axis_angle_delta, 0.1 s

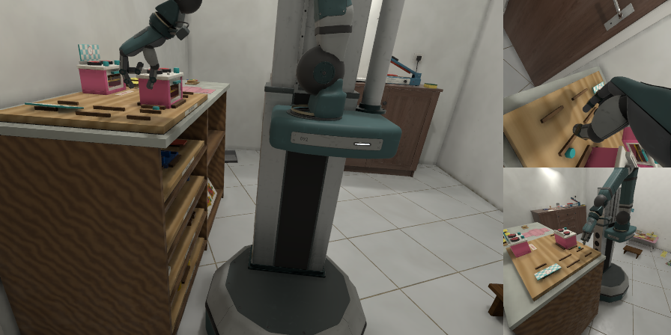R 73 -446 910, -22 -9 -97, 32 -95 2, 16, tips 15 25 124, 15 68 125, 6 44 74. Base. Camera 798 -104 1012, -92 -6 -39, -9 99 6

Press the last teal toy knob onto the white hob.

position: -4.4 0.4 -2.4; rotation: 0.12 -0.23 -0.97 8.3; thumb: 0.0 0.0 0.0; index: 0.0 -0.1 0.0; middle: 0.0 0.0 0.0
base: 0.0 0.0 0.0
